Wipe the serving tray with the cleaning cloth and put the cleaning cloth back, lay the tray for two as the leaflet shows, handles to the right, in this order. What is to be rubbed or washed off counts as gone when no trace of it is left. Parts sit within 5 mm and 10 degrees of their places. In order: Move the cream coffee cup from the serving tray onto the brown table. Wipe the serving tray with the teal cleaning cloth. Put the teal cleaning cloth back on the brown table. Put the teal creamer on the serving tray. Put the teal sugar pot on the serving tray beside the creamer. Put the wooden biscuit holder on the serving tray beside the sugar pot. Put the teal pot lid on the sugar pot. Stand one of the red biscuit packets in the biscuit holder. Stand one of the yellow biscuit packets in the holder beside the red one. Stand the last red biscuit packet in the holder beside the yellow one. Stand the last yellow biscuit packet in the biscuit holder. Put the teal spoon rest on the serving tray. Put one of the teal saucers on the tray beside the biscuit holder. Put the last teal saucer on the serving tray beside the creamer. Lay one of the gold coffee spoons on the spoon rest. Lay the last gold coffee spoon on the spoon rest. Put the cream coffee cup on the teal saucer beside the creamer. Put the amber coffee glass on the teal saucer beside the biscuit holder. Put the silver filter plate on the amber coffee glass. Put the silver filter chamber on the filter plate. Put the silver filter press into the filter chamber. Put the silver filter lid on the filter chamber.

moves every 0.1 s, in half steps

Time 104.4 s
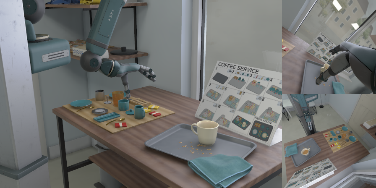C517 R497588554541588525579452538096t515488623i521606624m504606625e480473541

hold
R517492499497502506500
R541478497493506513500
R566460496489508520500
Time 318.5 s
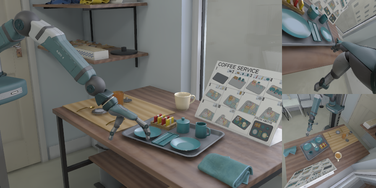C517 R485633532504598479599494491096t515476616i521618617m504619618e390526564

Rt501505504i496494504m499463500
Rt500509506i495490506m501434478
Rt501511506i496489506m502439463
Rt500508504m498464463
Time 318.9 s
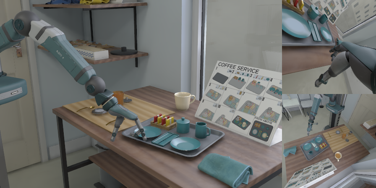C517 R485633532504598479599494491084t515483621i520606624m506558601e390526564

Ri498500500m500486475
Ri499500500m501496489
Ri499500500m501498494
R499500504501502499500t499512502i498493502m500499497
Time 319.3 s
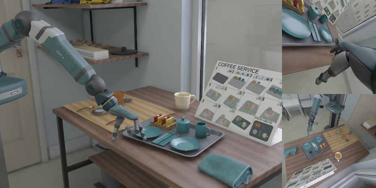C517 R485633532504598479599494491072t515488623i516606624m506544576e390526564

R492500523507506496500t500517502i499488502
R485498546514512491500i500489501
R480498566521518487500t500511500i500489500
R477500577526520484500t500509499i500490499
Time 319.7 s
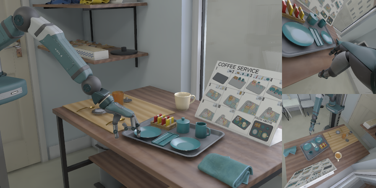C517 R483633541509599488598489482048t515505625i515592625m506544575e389522567

R476502581529522483500t500511500i500488500
R475500583529520483500t500512500i500488500
R473500582529518486500t500511500i500487500
R475500583529518486500t500509500i500488500
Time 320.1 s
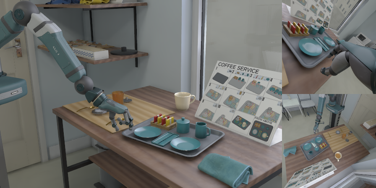C517 R478633560521597508592483464025t515519625i515575625m506543575e387517574

R475502583532518486500t500508500i500488500
R476502584532516486500t500509500i500488500
R476504584532514486500t500509500i500495500
R477504583534514488500t500504500i500495500
